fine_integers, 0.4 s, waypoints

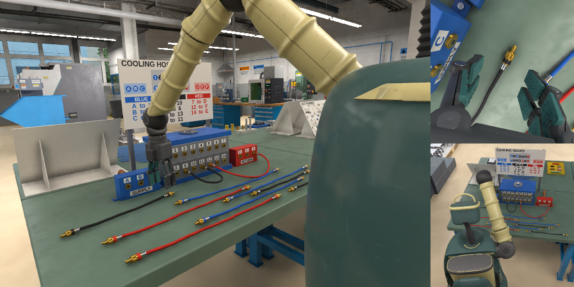R 768 -142 67, 0 -3 -100, -100 -9 0, 64. Base. Camera 73 458 391, 59 -78 -21, -80 -59 -3
76790,-14191,6726,22989,-21048,327,6400,0,0,0

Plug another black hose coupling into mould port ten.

76961,-12406,6191,21281,-22832,344,6402,19,1,8
